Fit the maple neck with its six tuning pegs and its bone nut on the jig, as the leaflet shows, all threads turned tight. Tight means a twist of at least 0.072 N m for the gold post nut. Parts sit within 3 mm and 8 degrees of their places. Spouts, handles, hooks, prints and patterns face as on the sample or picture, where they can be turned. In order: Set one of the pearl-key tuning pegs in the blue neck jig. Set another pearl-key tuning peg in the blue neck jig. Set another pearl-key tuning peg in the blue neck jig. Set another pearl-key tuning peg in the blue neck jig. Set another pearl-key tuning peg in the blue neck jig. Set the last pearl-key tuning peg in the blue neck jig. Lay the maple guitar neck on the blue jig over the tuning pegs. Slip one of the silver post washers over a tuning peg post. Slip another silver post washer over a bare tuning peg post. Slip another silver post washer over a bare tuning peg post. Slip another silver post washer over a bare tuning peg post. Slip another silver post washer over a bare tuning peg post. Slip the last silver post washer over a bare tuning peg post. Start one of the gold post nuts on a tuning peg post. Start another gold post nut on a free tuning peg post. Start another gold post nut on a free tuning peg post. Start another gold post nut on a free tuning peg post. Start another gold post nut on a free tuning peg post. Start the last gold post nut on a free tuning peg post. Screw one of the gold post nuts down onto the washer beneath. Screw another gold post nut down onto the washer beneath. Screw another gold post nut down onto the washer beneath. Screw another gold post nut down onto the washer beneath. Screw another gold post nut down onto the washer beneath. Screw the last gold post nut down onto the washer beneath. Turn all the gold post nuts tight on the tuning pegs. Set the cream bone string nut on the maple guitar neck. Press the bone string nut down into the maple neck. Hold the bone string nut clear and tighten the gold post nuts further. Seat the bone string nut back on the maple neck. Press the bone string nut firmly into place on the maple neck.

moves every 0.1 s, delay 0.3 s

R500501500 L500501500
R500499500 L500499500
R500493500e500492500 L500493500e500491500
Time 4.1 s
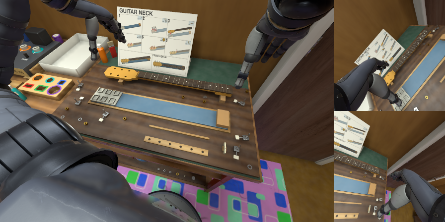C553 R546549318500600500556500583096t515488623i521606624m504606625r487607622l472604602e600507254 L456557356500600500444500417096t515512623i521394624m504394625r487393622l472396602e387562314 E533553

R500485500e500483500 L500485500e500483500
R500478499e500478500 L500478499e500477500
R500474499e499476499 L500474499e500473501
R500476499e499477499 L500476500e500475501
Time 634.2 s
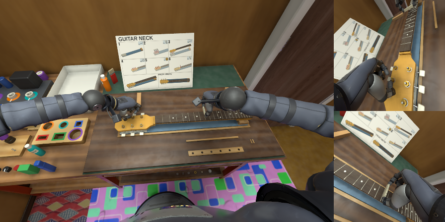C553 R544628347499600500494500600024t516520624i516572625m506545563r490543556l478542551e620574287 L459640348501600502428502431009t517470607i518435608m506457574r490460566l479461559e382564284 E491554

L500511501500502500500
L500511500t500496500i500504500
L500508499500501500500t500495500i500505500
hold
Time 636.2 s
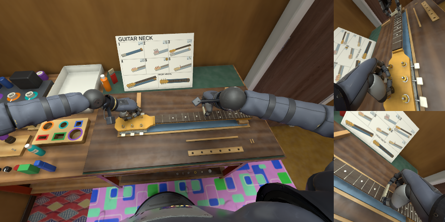C553 R544628347499600500494500600024t516520624i516572625m506545563r490543556l478542551e619574288 L459644348502600502412502453002t517466607i519442608m506456565r490459558l478459552e384566286 E491554

Lm500499499r500499499
hold
Lt503482489i504517488
L499502501500498501500t501494497i501507497
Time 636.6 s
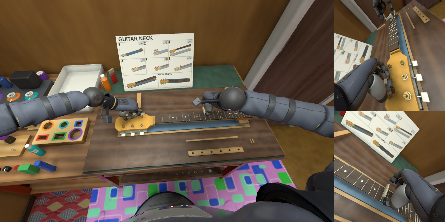C553 R544628347499600500494500600024t516520624i516572625m506545563r490543556l478542551e620574288 L460644348502600502409503458003t517466606i518442609m506455563r490458557l478459551e385567286 E491554

L499502501500497501500t500501500i500499500m500501500
L499502501500496500500t500503500i500498500
L499500501500496500500t500504500i500496500
L499493501t500505502i500496500
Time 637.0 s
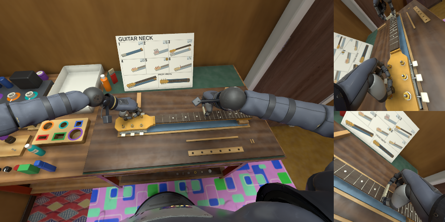C553 R544628347499600500494500600024t516520624i516572625m506545563r490543556l478542551e620574288 L459644348502600502410502456004t518467606i518442609m506455563r490458556l478458551e385567286 E491554

L499487499500497500500t500502500i499495499m500501505r500500503l501502502
L495488492500488500500m500501508r500501504l501502506
L490492485499478500500t500499499i500499500m500500509r500501507l500500504e483494482
L487496481499472500500m500500506l500501503e481511473
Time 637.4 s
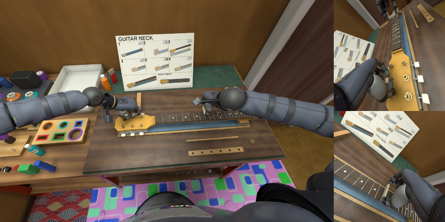C553 R544628346500600500494500600024t516520624i516572625m506545563r490543556l478542551e620574287 L459641348502600502412502452010t518472607i518437608m506456564r490458557l478459552e384565285 E491554

L486500480500469500500m500500504r500501504l500500502e482527466
L485502481501468500500r500500502e487534465
L486505484501471500500r500500502l500500502e493531471
L489509488500477500500e498522481
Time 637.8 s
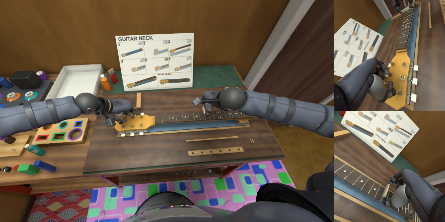C553 R544628347499600500494500600024t516520624i516572625m506545563r490543556l478542551e620574288 L454639340501600501436502423010t518471606i518436608m506457573r490460564l478461557e376568275 E491554

L494513493500487500500
L498515498t500496500i500505500l501500501
L500511500t500495500
L500505500500501500500i501506500
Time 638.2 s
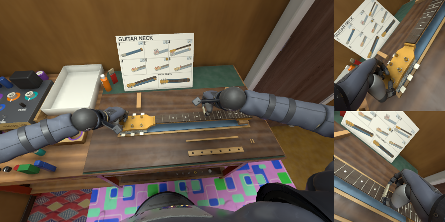C553 R544628347499600500494499600024t516520624i516572625m506545563r490543556l478542551e620574288 L449642335501600502465502406009t518471606i518436608m506457574r490460566l478461559e375578266 E491554

Lt500499500i501506500
L500501500t500503500i501506500
Lt500498498i500505497
Lt501488493i502512491m500500498r500500498l500500498
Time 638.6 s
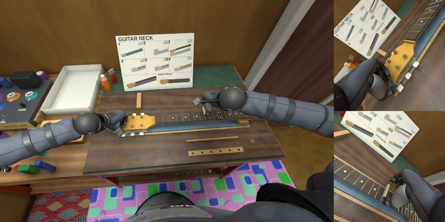C553 R544629347500600500494500600024t516520624i516572625m506545563r490543556l478542551e620574288 L449644335501600502465503407003t518467607i519442609m506457574r490460566l479461559e375580266 E491554

Lt502479488i504518485m500500497r500500497
Lt503478487i505519485m500500497l500500497
Lt503477486i505522484m500500497r500500497
L500501500500501500500m500500497r500500497l501499498
